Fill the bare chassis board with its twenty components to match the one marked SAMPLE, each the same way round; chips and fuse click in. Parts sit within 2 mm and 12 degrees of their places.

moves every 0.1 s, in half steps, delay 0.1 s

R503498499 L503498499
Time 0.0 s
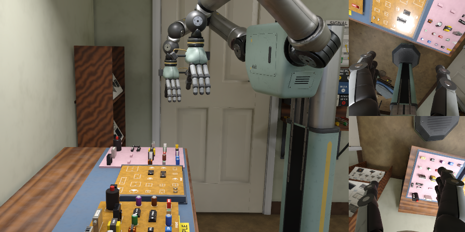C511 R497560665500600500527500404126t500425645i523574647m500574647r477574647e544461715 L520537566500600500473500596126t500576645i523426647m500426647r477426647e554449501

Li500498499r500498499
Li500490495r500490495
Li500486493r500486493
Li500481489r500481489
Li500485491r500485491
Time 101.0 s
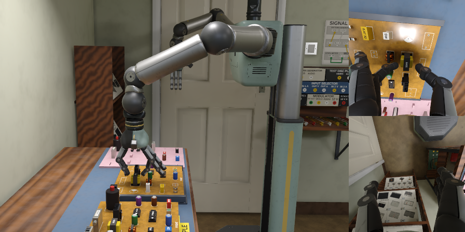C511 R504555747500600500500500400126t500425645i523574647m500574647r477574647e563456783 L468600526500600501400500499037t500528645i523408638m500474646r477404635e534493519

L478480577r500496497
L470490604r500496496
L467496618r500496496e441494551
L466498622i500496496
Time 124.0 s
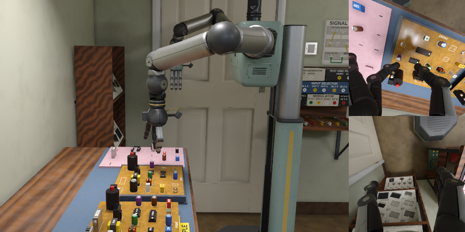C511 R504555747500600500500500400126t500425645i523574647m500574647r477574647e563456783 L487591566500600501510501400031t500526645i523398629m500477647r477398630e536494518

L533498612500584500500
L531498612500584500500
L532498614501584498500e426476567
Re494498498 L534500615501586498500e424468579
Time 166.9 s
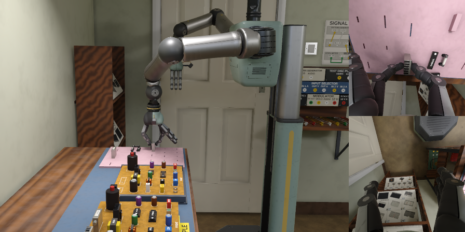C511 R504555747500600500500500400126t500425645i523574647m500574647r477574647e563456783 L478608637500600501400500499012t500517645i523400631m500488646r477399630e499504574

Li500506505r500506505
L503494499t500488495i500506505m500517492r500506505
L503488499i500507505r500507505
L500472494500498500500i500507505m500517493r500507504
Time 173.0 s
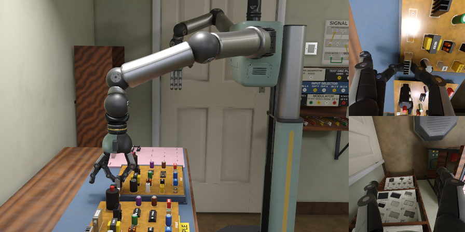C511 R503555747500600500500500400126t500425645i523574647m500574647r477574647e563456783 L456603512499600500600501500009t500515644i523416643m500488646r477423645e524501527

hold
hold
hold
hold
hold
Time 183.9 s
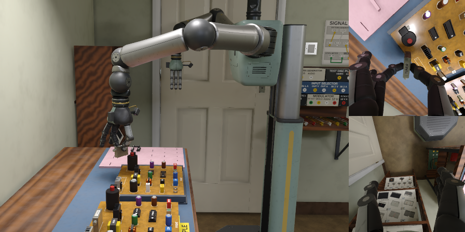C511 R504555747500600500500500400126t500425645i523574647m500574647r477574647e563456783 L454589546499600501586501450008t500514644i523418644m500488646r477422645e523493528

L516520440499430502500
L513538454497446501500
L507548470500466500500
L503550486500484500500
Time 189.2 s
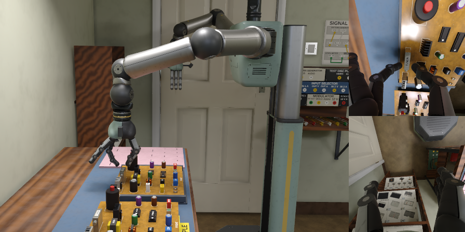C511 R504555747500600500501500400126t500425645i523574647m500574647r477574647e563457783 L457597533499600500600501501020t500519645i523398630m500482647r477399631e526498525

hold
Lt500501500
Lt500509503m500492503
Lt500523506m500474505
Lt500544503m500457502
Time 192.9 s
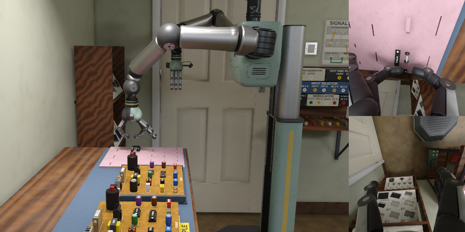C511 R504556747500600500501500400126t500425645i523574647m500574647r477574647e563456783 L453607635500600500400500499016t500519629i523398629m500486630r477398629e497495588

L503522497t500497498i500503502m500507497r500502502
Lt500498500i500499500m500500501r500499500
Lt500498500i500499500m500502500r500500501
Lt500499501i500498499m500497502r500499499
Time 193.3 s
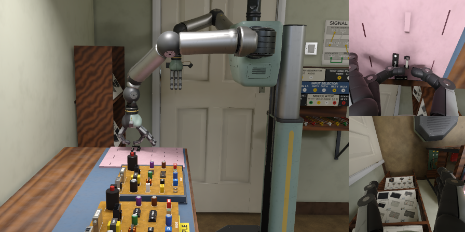C511 R504556747500600500501500400126t500425645i523574647m500574647r477574647e563456783 L453611635500600500400500500010t500517628i523398630m500489630r477398629e497498589

hold
Lr500499499
Lr500496497
Lm500499500
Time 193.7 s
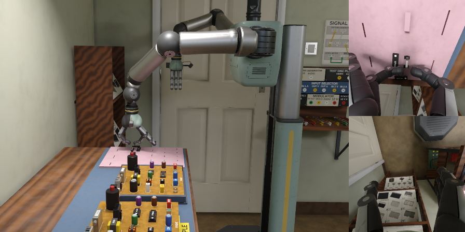C511 R504555747500600500500500400126t500425645i523574647m500574647r477574647e563456783 L453611635500600500400500500012t500516629i523398629m500487631r477400631e497498589

L501498496r500498498
hold
hold
hold
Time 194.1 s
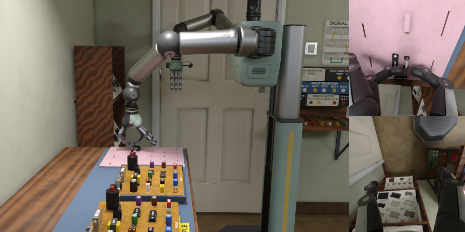C511 R504555747500600500500500400126t500425645i523574647m500574647r477574647e563456783 L453611635500600500400500500012t500516629i523398629m500486631r477397629e497498589

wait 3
L503504497
L505512498
L505518498
L503520499
L503516499
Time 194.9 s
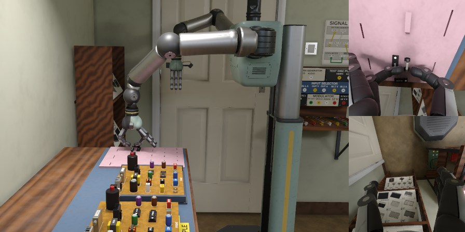C511 R504555747500600500500500400126t500425645i523574647m500574647r477574647e563456783 L454614635500600500400500500012t500516629i523398629m500486631r477397629e497501589

L503508499
hold
hold
hold
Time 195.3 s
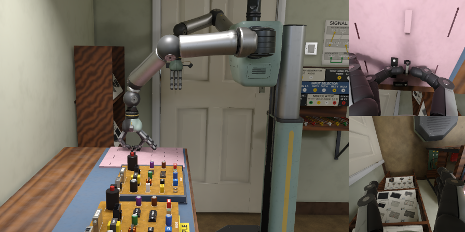C511 R504555747500600500500500400126t500425645i523574647m500574647r477574647e563456783 L454616635500600500400500500012t500516629i523398629m500486631r477397629e497502590

Lt500496500m500504500
Lt500495500m500505500
Lt500495500m500505500
Lt500496500m500505500
Lt500496500m500505500
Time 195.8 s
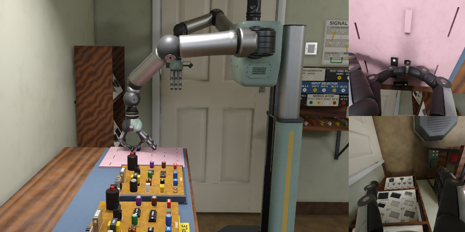C511 R504555747500600500500500400126t500425645i523574647m500574647r477574647e563456783 L454616635500600500400500500002t500511629i523398629m500491631r477397629e497502590

Lt500496500m500505500
L503496499t500500499m500501499
L503490499t500499498i500501501m500504497r500503503
L504474489501500503500t500498497i500505504m500506495r500506505
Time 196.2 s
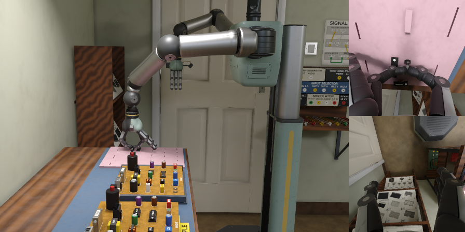C511 R504556747500600500500500400126t500425645i523574647m500574647r477574647e563456783 L454615635500600500400500500000t500510629i523398630m500493631r477397629e497501589

L510452472t500497498i500507506r500506505
L522444446501500503500i500506505m500506497r500506505
L536448413500500504500i500506505r500506505
L547464389500500504500r500506505
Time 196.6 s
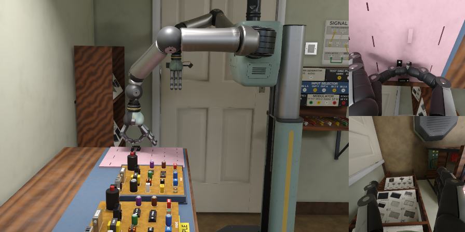C511 R504556747500600500501500400126t500425645i523574647m500574647r477574647e563456783 L458605624497600501400497500000t500511629i523405636m500493631r477404635e499492573

L551482378500500504500e535466387
L552494376500500504500e549490379
L552498376500500506500e562524372
L553500373498500506500e574526376
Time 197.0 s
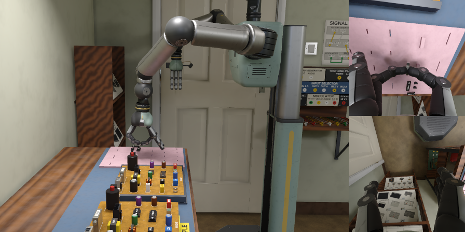C511 R504556747501600500500500400126t500425645i523574647m500574647r477574647e563457783 L469602597492600501400492499000t500511629i523408638m500493631r477409639e510490545

L551500374500500506500e584518388
L553502374500500504500e594520396
L553500374500500504500
L552498376498500506500
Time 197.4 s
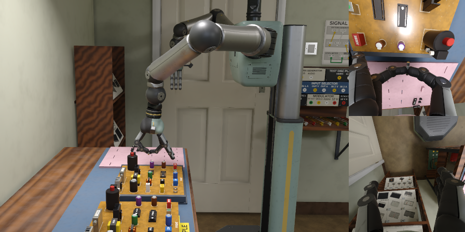C511 R504555747500600500500500400126t500425645i523574647m500574647r477574647e563456783 L480603569488599501401488500000t500511629i523408638m500494631r477409639e531493521

L551500378498500506500e616518428
L552500376500500506500
L552500376500498506500i500501501
L553498374500498506500
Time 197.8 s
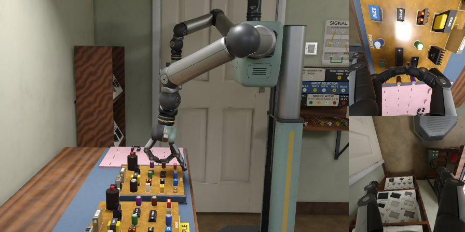C511 R504555747500600500501500400126t500425645i523574647m500574647r477574647e563457783 L491603541483599501401483499000t500511629i523408638m500494631r477409639e559497507

L551500378500500506500
L548506388498500506500
L542516405498500506500
L529522432
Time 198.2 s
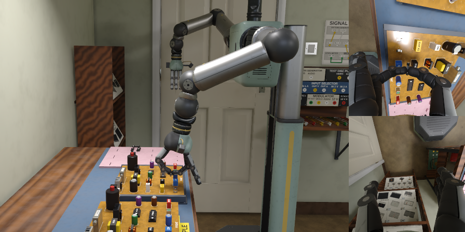C511 R504555747500600500500500400126t500425645i523574647m500574647r477574647e563456783 L500605516478598500402478499000t500511629i523409639m500494631r477409639e581499503

L516528461
L507526486
L503516497
L502506501
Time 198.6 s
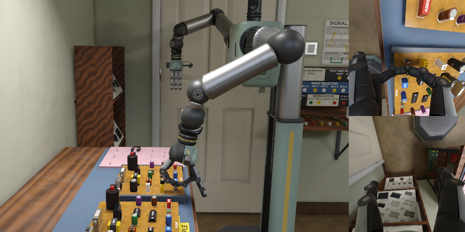C511 R503555747500600500500500400126t500425645i523574647m500574647r477574647e563456783 L502610511478598500402478499000t500511629i523409639m500494631r477409639e581500503

L501500503499500502500
hold
hold
hold
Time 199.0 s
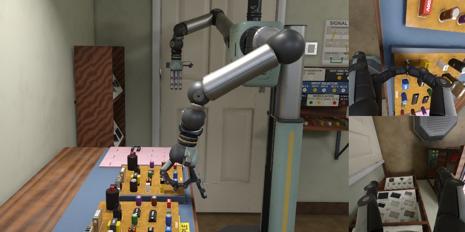C511 R504555747500600500500500400126t500425645i523574647m500574647r477574647e563456783 L502610511477597500403477499000t500511629i523409639m500494631r477409639e581500503

hold
hold
L501498503
L500498504
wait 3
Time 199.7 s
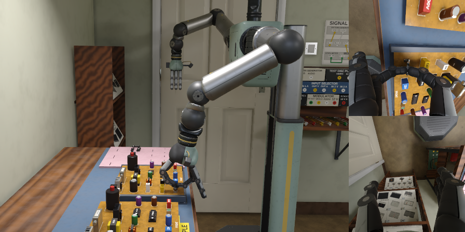C511 R504555747500600500500500400126t500425645i523574647m500574647r477574647e563456783 L502610512477597500403477499000t500511629i523409639m500494631r477409639e581500503

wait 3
L504498500
hold
L504500500
hold
L502502501
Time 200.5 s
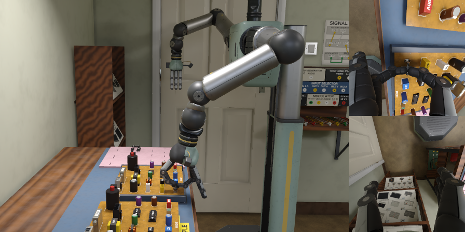C511 R504555747500600500500500400126t500425645i523574647m500574647r477574647e563456783 L503611511477597500403477499000t500511629i523409639m500494631r477409639e582500503

L502502501
L502502501
hold
L502502501
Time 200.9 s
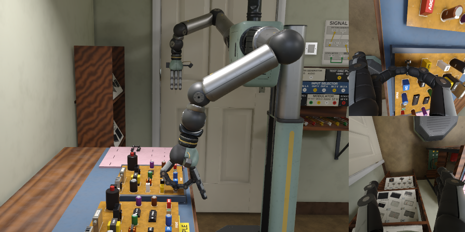C511 R504555747500600500500500400126t500425645i523574647m500574647r477574647e563456783 L503611511477597500403477499000t500511629i523409639m500494631r477409639e581500503

L502506501
L502510501
L502512501
L502512501
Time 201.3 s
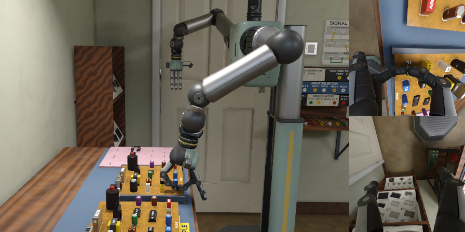C511 R504555747500600500501500400126t500425645i523574647m500574647r477574647e563456783 L502612511477597500403477499000t500511629i523409639m500494630r477409639e580500503

L503512499
hold
L504510500
L504506500
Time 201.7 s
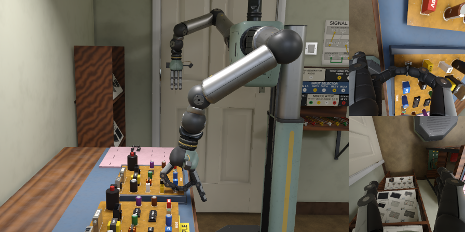C511 R504555747500600500500500400126t500425645i523574647m500574647r477574647e563456783 L502613512477597500403477499000t500511628i523409639m500494630r477409639e580500503

L504502500
L504498500
L503494499
hold
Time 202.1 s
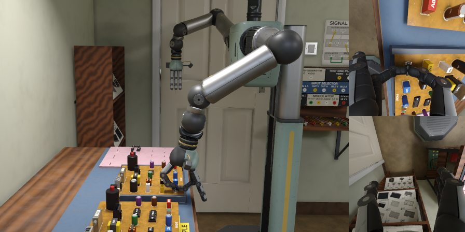C511 R504555747500600500500500400126t500425645i523574647m500574647r477574647e563456783 L503613511477597500403477500000t500511629i523409639m500494631r477409639e580500503

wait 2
L502498501t500498499m500502499
Lt500500499m500501500
L502500501t500501500m500499500
hold
L502498501t500502500m500498500
L502496501t500502500m500498500
L502490501t500506500i500499499m500494500r500499499
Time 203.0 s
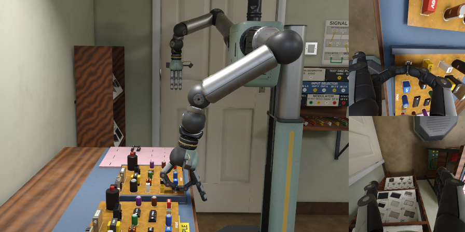C511 R504555747500600500501500400126t500425645i523574647m500574647r477574647e563456783 L503613511478597500403478499002t500512629i523409639m500493631r477409639e580500503

L501482503t500508500i500494496m500490500r500494495
L496462518500504500500t500506500i500492494r500493495
L489446536501510498500t500503500i500491493r500491493
L478446566501520496500i500494495r500493494
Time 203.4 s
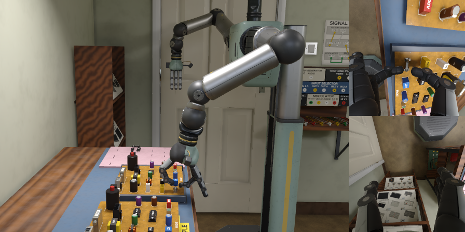C511 R504555747500600500500500400126t500425645i523574647m500574647r477574647e563456783 L502607514477597501403477502017t500519629i523403634m500484631r477404634e582499503

L466452598500530496500i500496496
L462472616498536495500
L459488623498538493500i500498498r500496497
L457496627500540494500i500496496e385488524
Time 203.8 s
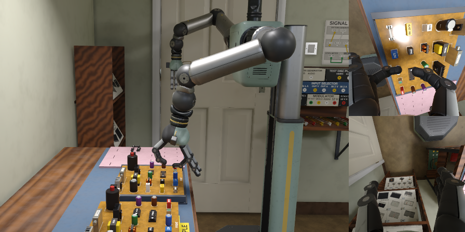C511 R504555747500600500500500400126t500425645i523574647m500574647r477574647e563456783 L495599536482598505405481524019t500520629i523401632m500482631r477401632e566498505

L456498625500538496500i500496496r500497497e380486537
L458496625498538495500r500499499
L460498626498538495500
L459498623498538495500
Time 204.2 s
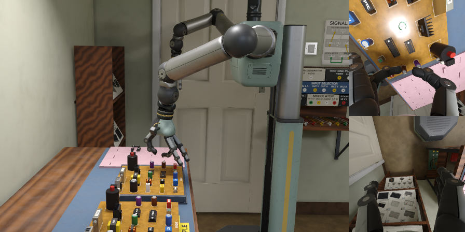C511 R504555747500600500501500400126t500425645i523574647m500574647r477574647e563456783 L485599564488599507415486552019t500520629i523401632m500482631r477397629e540496515

L458498625497540497500e387492582
L457498627497540497500
L456496625497538497500
L458498625497538497500
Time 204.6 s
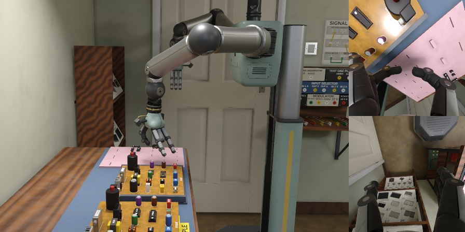C511 R504555747500600500500500400126t500425645i523574647m500574647r477574647e563456783 L476599591494600507434490575019t500520629i523401632m500482631r477397629e517495535

L457498627494540498500
L459498623494538498500
L458498625496538499500e442494634
Re496500499 L459502623496538499500e456498643
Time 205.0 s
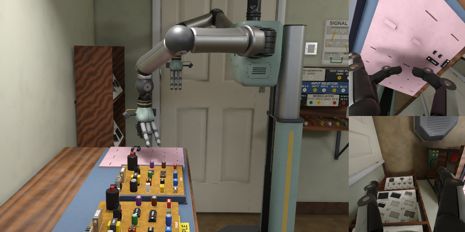C511 R504556747500600500500500400126t500425645i523574647m500574647r477574647e563456783 L466598619498600505459495591019t500520629i523401632m500482631r477397629e501495563

L460510620496538499500
L466530603496532500500
L475550580496524500500
L485560546497514501500
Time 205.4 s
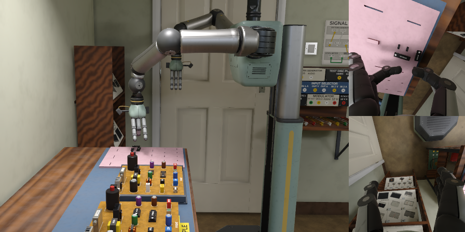C511 R504556748500600500500500400126t500425645i523574647m500574647r477574647e563456783 L458603644500600501484499599019t500520629i523401632m500482631r477397629e497499592

L494556515501506503500
L500540500
L501520496
L501506496
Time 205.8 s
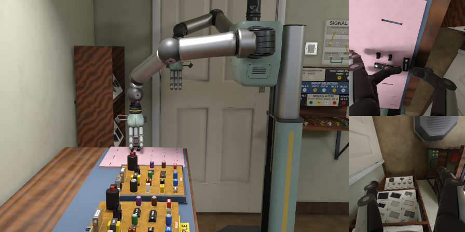C511 R504555747500600500501500400126t500425645i523574647m500574647r477574647e563456783 L456614648500600501488499599019t500520629i523401632m500482631r477397629e498506597

hold
hold
hold
hold
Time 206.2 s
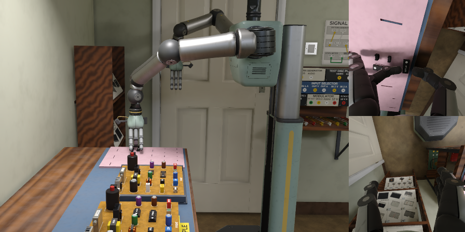C511 R504556747500600500500500400126t500425645i523574647m500574647r477574647e563456783 L456615648500600501488499599019t500520629i523401632m500482631r477397629e498506597

hold
L503498497
L504498495
hold
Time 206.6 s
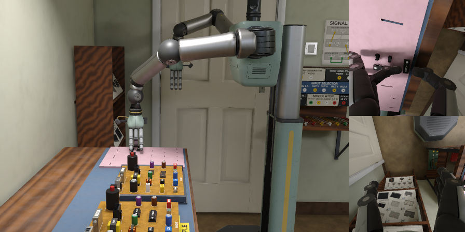C511 R504556747500600500501500400126t500425645i523574647m500574647r477574647e563456783 L456615648500600501488499599019t500520629i523401632m500482631r477397629e498506597

hold
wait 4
L503502499500504500500
L503506499498506499500
L503508497
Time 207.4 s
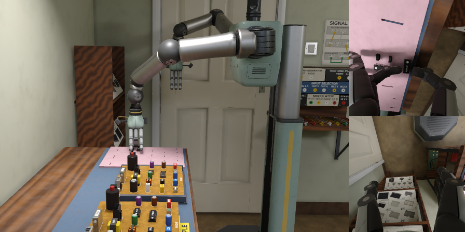C511 R504555747500600500500500400126t500425645i523574647m500574647r477574647e563456783 L456615648500600501490499600019t500520629i523401632m500482631r477397629e498506598

L503508497500502500500
L503506497
L503504499
hold
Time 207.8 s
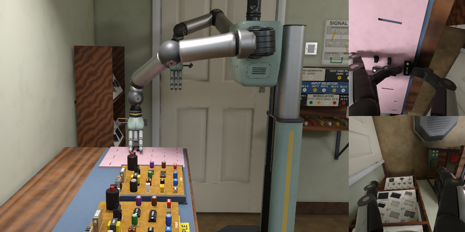C511 R504555747500600500500500400126t500425645i523574647m500574647r477574647e563456783 L456617648500600500491500600019t500520629i523401632m500482631r477397629e498507598

hold
hold
Lt500496500i500496497m500504500
Lt500495500m500505500
Lt500495500m500505500
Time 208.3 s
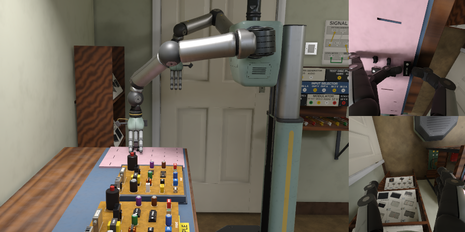C511 R504555747500600500500500400126t500425645i523574647m500574647r477574647e563456783 L456617648500600500491500600014t500517629i523399630m500485631r477397629e498507598

Lt500496500m500505500
Lt500497500
Lt500501499i500501500m500502498r500501501
Lt500500498i500504503m500503497r500505504
Lt500498498i500506505m500505497r500506505
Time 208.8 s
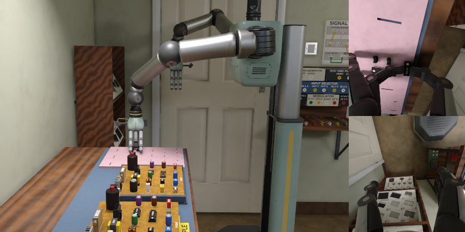C511 R504555747500600500500500400126t500425645i523574647m500574647r477574647e563456783 L456617648500600500491500600009t500515629i523399630m500488631r477398629e498507598

Lm500504499r500506505
Li500505504m500503500r500506505
Li500506504r500505504
Lr500503502
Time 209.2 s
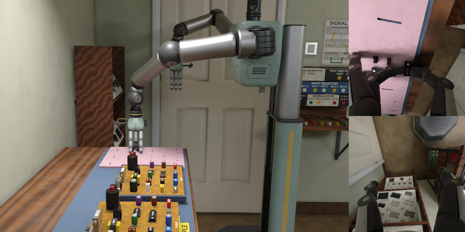C511 R504555747500600500501500400126t500425645i523574647m500574647r477574647e563456783 L456617648500600500491500600008t500515628i523405635m500489631r477405636e498507598

L501496498i500503502m500504498
hold
L503494499r500502501
L503488497
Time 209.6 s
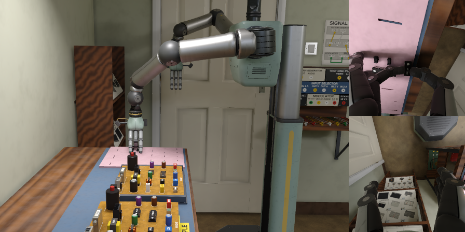C511 R504556747500600500500500400126t500425645i523574647m500574647r477574647e563456783 L456617648500600500491500600008t500515629i523408637m500489631r477407637e498507598

L504472489500496500500
L508450477500492500500
L514438452500480500500
L522438418500464500500
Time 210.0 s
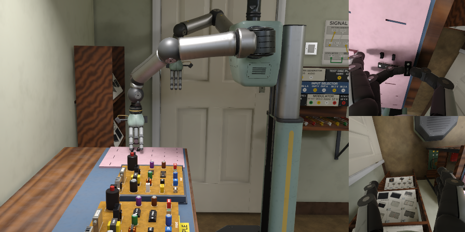C511 R504556748500600500500500400126t500425645i523574647m500574647r477574647e563456783 L457609645500600500487500599008t500515629i523408637m500489631r477409638e497500590

L529450391500454500500
L533466376503446499500
L535484370503444499500
L535494370501444498500
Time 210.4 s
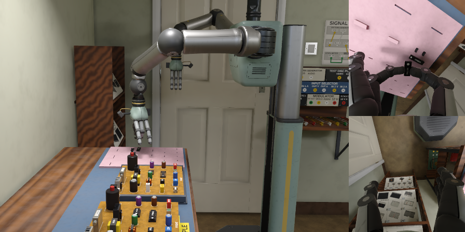C511 R504555747500600500501500400126t500425645i523574647m500574647r477574647e563456783 L463600621500600501452499588008t500515629i523408637m500489631r477409638e502496561

L535500370499442497500
L534500372498442499500e553498402
L535500370500442500500
L533500369500444500500
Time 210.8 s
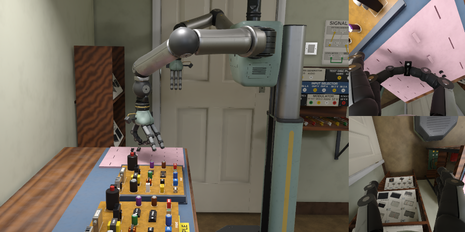C511 R504556747500600500500500400126t500425645i523574647m500574647r477574647e563457783 L470600592500600501419499559008t500515629i523408637m500489631r477409638e515496537

L534500374501446498500
L533500371501444498500
L531508381498448499500
L525522403498456499500e552504462
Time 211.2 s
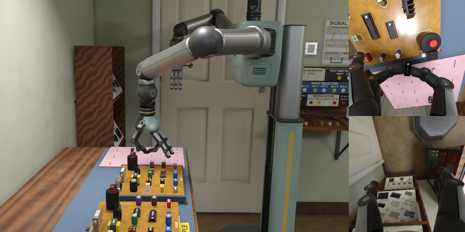C511 R504555747500600500501500400126t500425645i523574647m500574647r477574647e563457783 L477600564500600502402499520008t500515629i523408637m500489631r477409638e532498521

L519534430498468499500
L512540462500484500500
L505534487500494500500
L501520496
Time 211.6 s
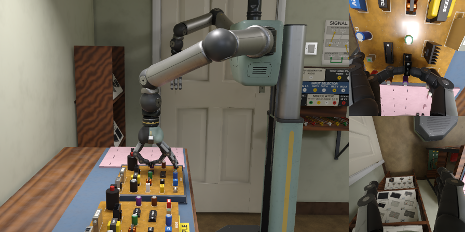C511 R504555747500600500500500400126t500425645i523574647m500574647r477574647e563456783 L480608551500600502400500500008t500515629i523408637m500489631r477409638e536500518

L502508501
L504502501499500502500
hold
hold
